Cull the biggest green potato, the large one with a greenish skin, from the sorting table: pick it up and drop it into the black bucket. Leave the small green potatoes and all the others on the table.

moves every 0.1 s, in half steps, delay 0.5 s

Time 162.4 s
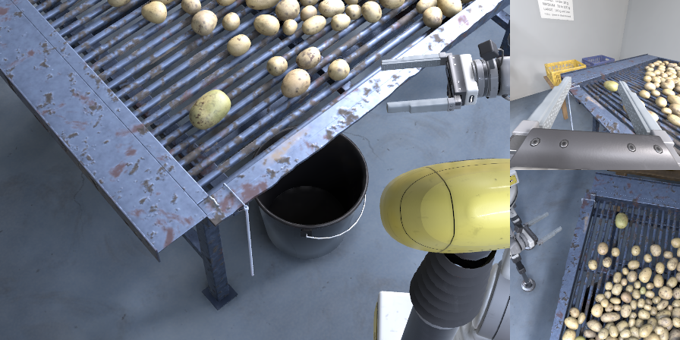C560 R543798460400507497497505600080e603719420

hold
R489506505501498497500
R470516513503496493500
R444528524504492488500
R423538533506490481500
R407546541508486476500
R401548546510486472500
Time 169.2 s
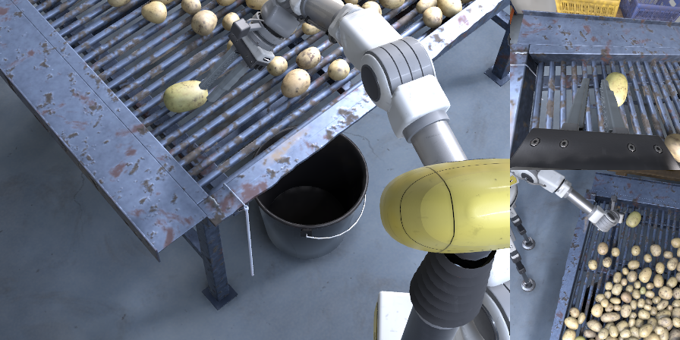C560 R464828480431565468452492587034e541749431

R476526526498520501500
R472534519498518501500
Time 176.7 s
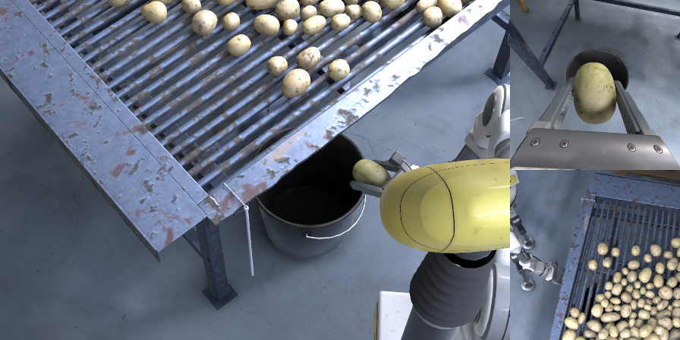C560 R542915485445562556571499570062e588794435

R450506551501512502500
R463498542503508501500
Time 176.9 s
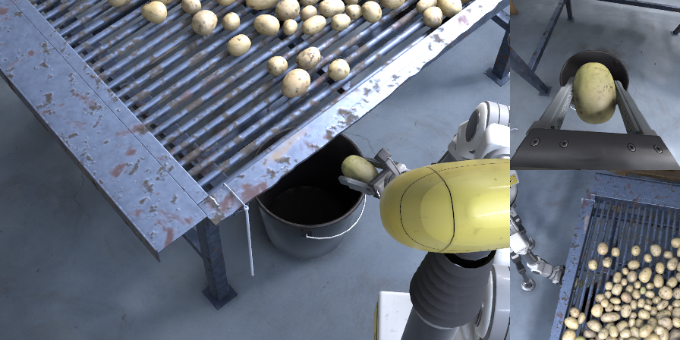C560 R536921493449561560576499565062e582803433

R471498529500506500500
R485496517500504500500
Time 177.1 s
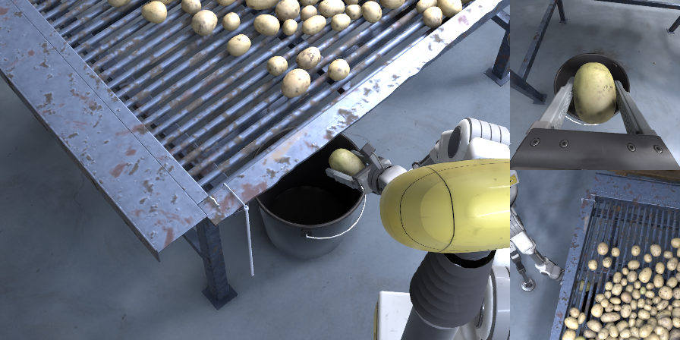C560 R530925500452561563579500561062e576810430

hold
hold
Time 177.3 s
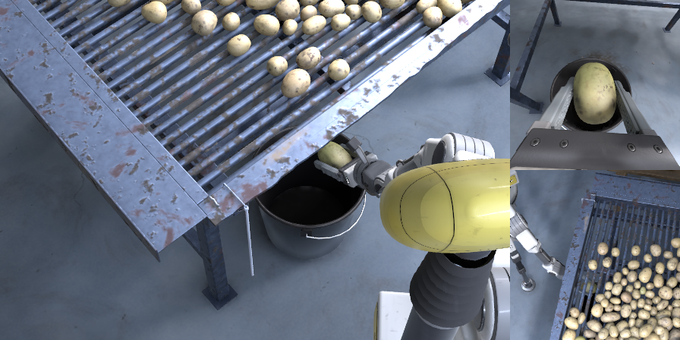C560 R525927506454560565582500557062e571814428

hold
hold
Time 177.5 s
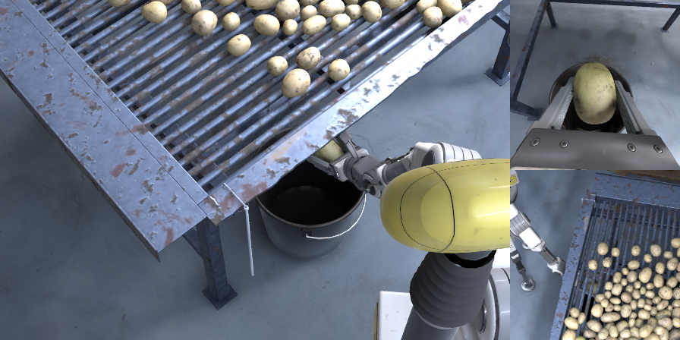C560 R521927510456560567583500555062e568817426

R500506500e497506499
R500518500e497518499
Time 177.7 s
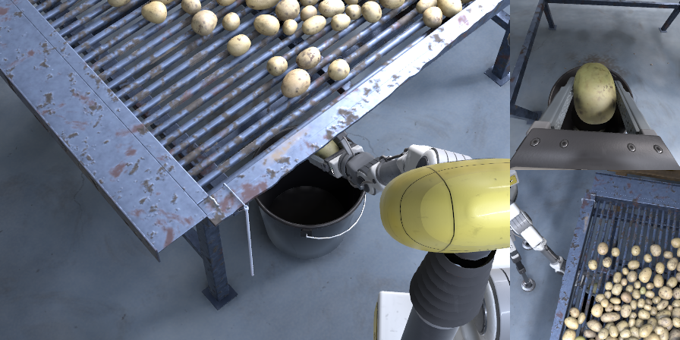C560 R520927511457560567584500554062e567817426

R499534498e497534499
R500546500e497550495
R500554500e495562489
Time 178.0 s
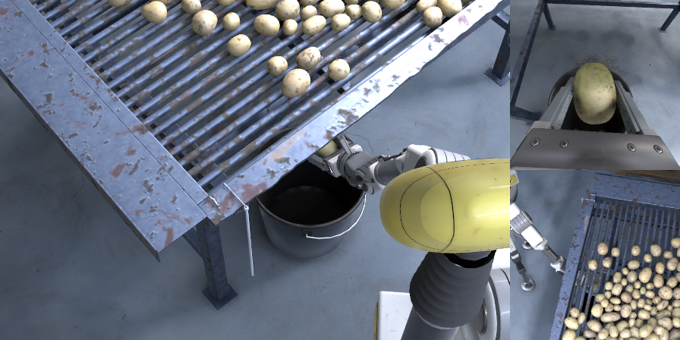C560 R520927511457560567584500554062e567817426

R500552500e496558491
R500544500e499546498
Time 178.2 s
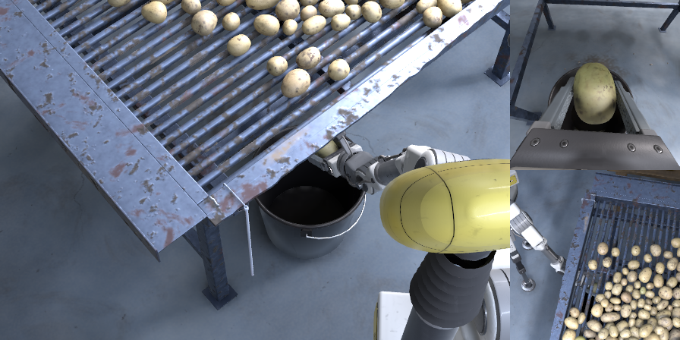C560 R520928511457560567584500554062e567818425

R500540500e501542502
R500540500e501542502
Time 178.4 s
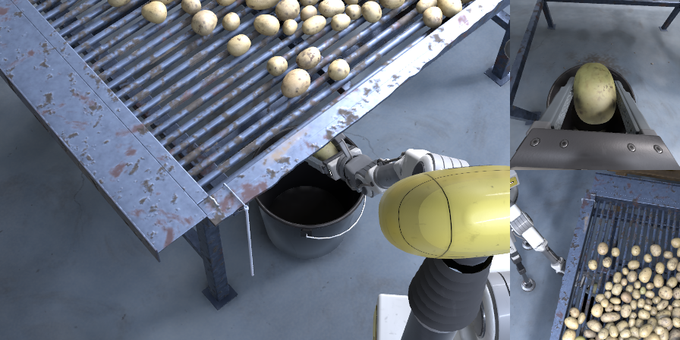C560 R520932511457560567584500554062e566823425

R500540500e501540502
R501542502e500542500
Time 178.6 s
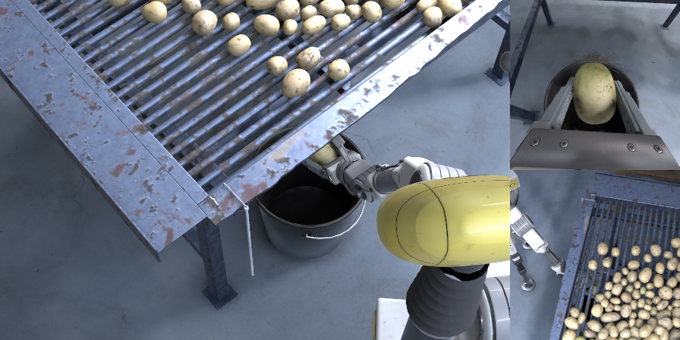C560 R520938511457560567584500554062e566829424

R500542500e501544502
R500542500e500544500
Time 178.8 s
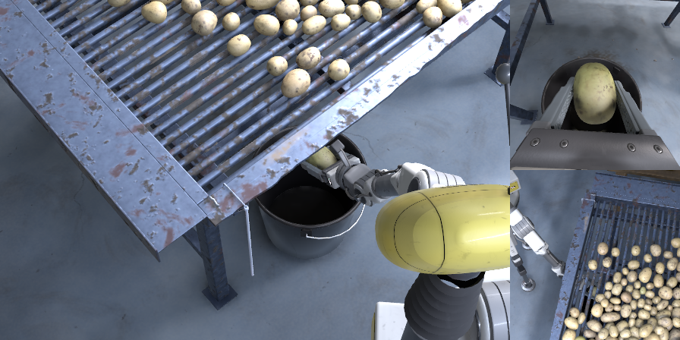C560 R520942511457560567584500554062e566833424

R500542500e501542502
R500540500e499540503
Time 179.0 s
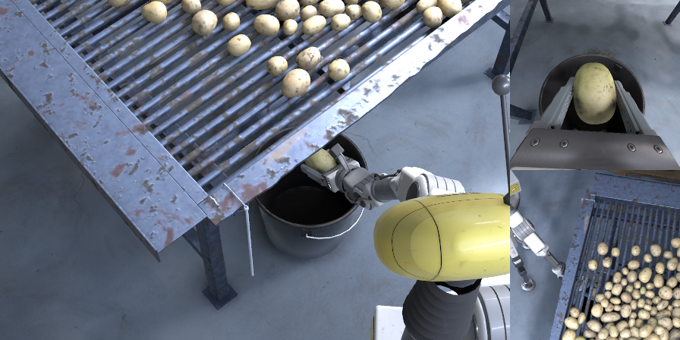C560 R520946511457560567584500554062e566837424

R500540500e501540502
R500540500e501540502
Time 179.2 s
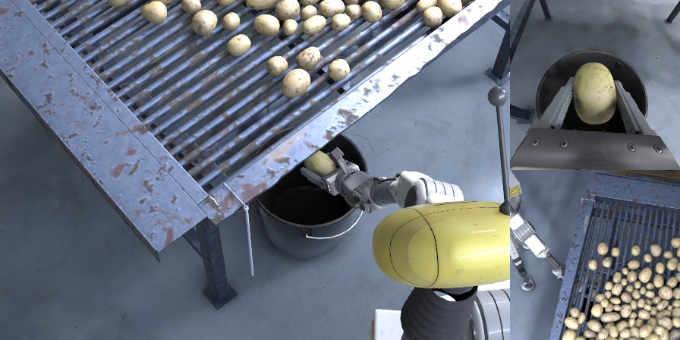C560 R520950511457560567584500554062e566841424

R500534500e504532509
R500522500e506516515
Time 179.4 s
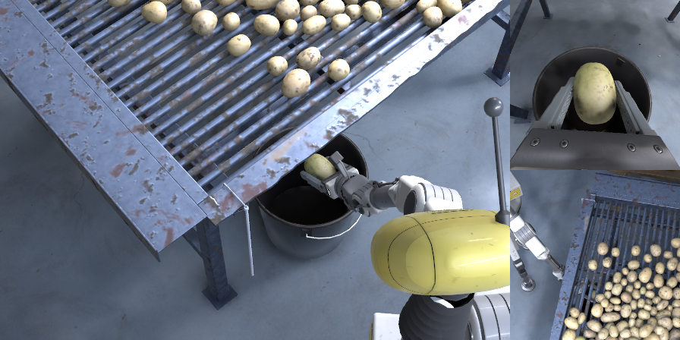C560 R520954511457560567584500554062e566845424

Re503504515
hold
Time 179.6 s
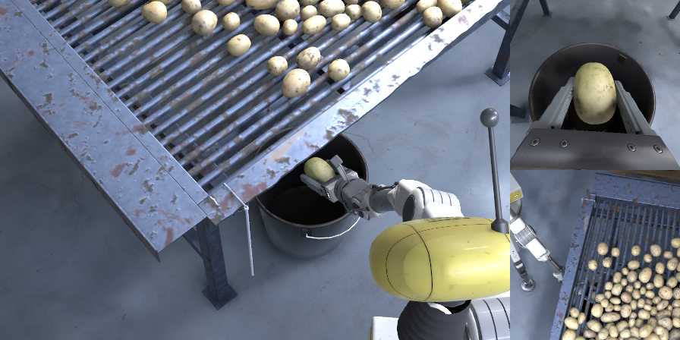C560 R520958511457560567584500554062e566849424

hold
R500500500
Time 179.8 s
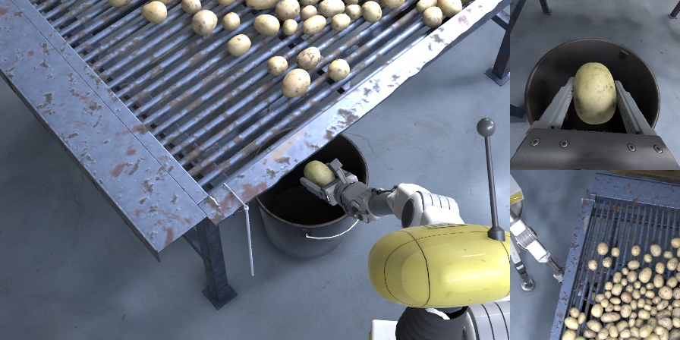C560 R520962511457560567584500554062e566853424

hold
R500500500501500502518
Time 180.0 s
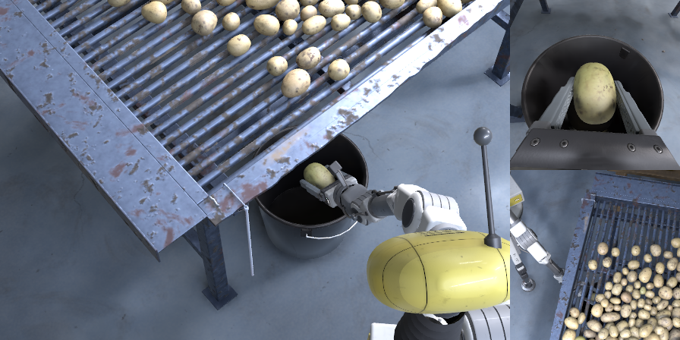C560 R520963511457560567584500554062e567853426

hold
hold
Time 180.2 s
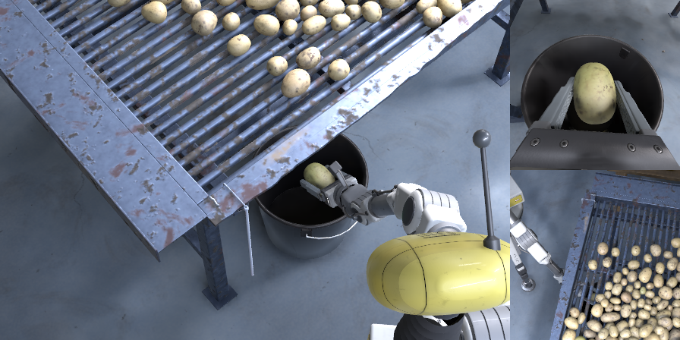C560 R520963511457560567584500554062e567853426

hold
R502500499
R504488492
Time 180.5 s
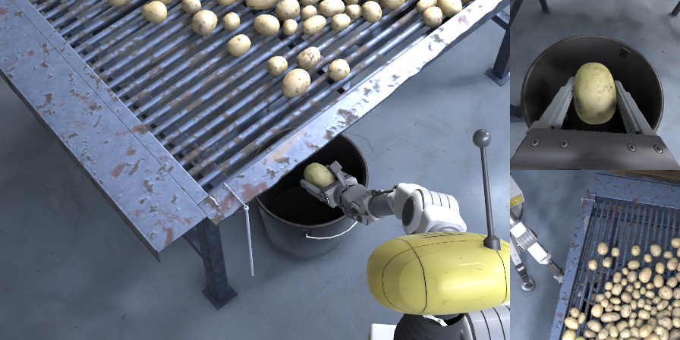C560 R520963511457560567584500554062e567853426

R510474483
R518452473
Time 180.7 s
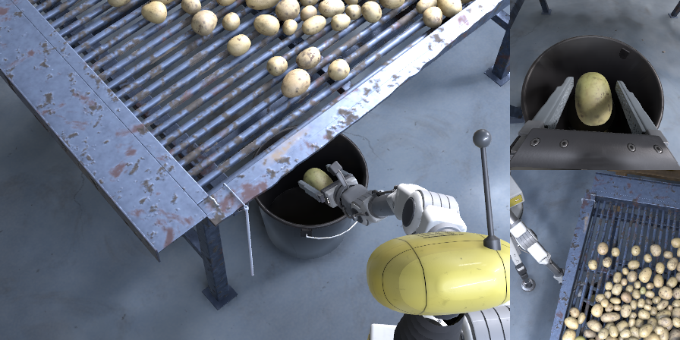C560 R520963511456559568584500554080e567853426

R521438467
R520428469
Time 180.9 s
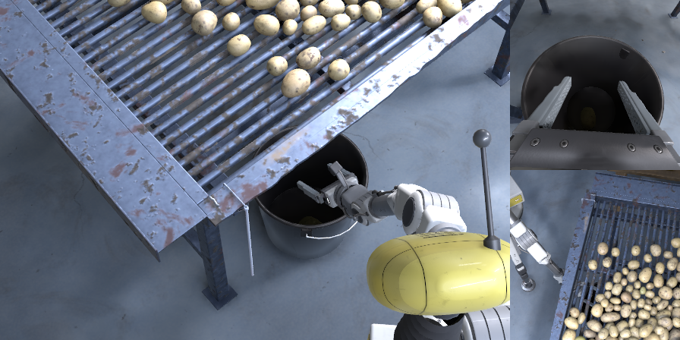C560 R520963511456559568584500554080e567853426

R516430474
R510440483
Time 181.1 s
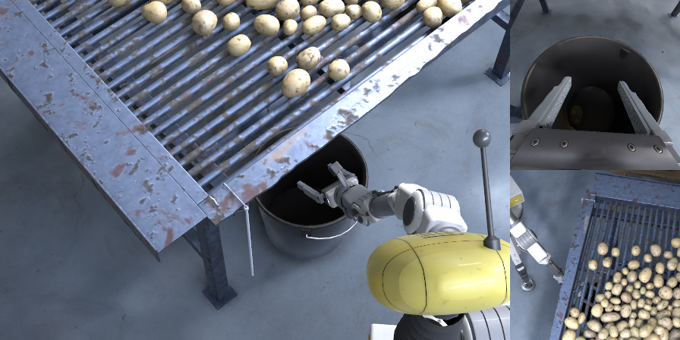C560 R520961510456559568584500554080e568849428

R505454489
R502472496
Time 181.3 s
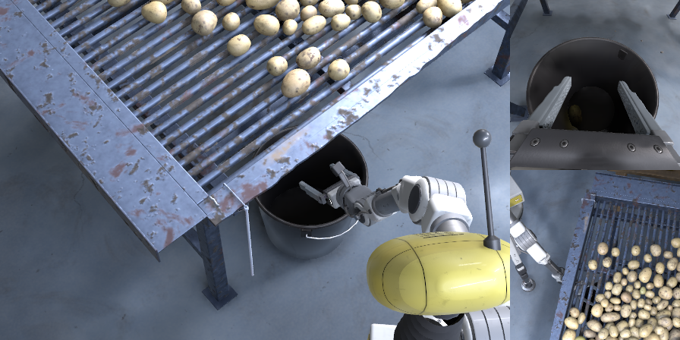C560 R522957507457559568584500554080e572840433

hold
hold
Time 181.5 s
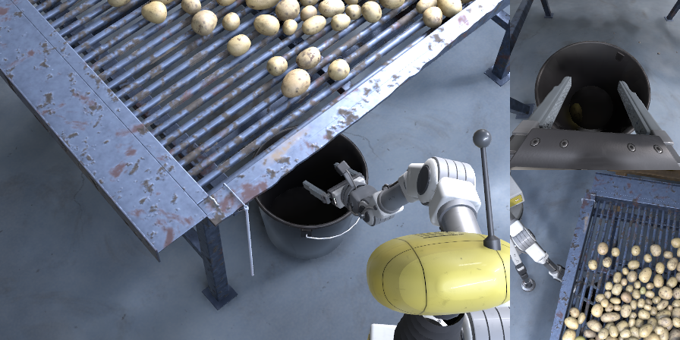C560 R524950504457559568584500554080e574831436

hold
hold
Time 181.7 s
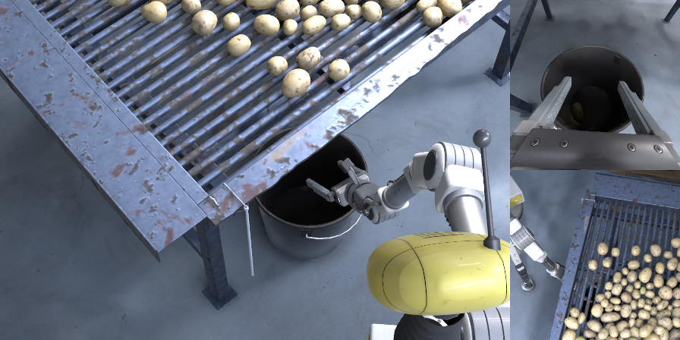C560 R525944503457559568584500554080e575826438

hold
hold
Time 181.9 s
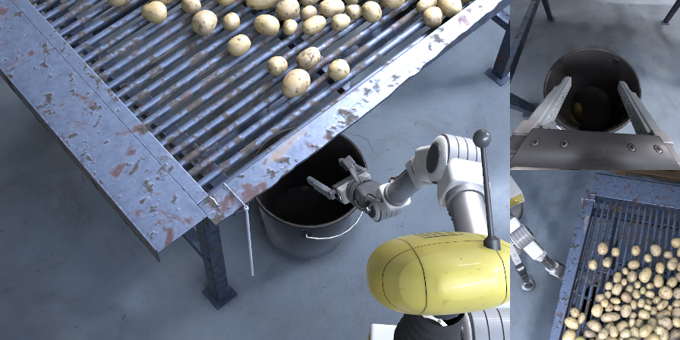C560 R525942502456559568584500554080e575824438

hold
hold
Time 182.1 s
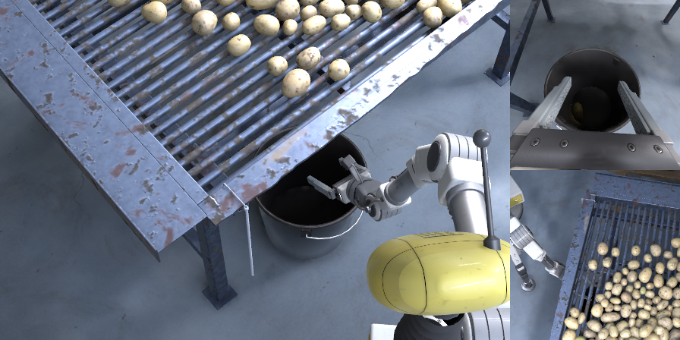C560 R525942503456559568584500554080e575824438

hold
hold
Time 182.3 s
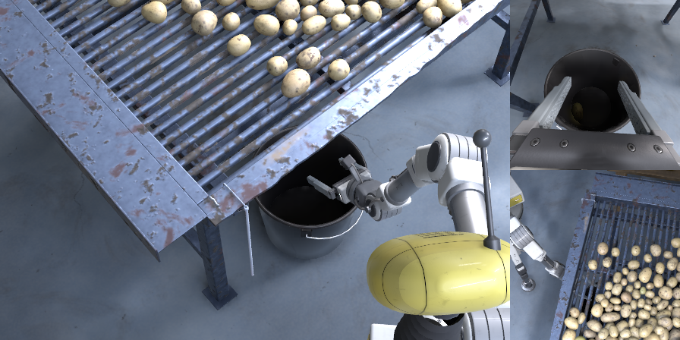C560 R525942503456559568584500554080e575824438

hold
hold
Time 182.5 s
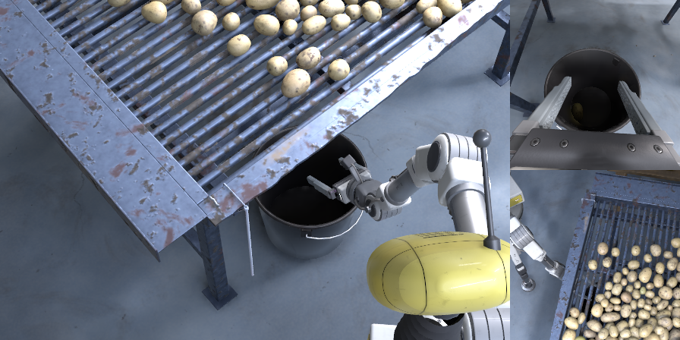C560 R525942503456559568584500554080e575824438

hold
hold
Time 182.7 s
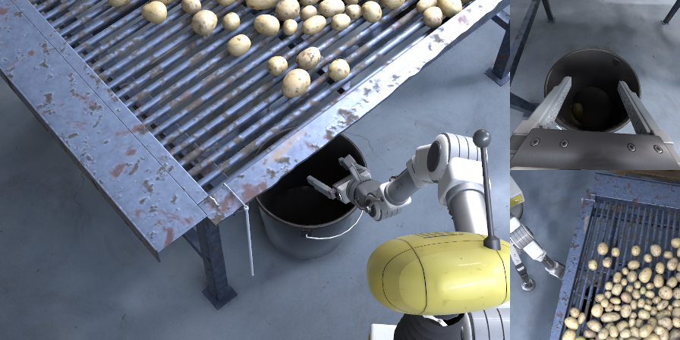C560 R525942503456559568584500554080e575824438

done
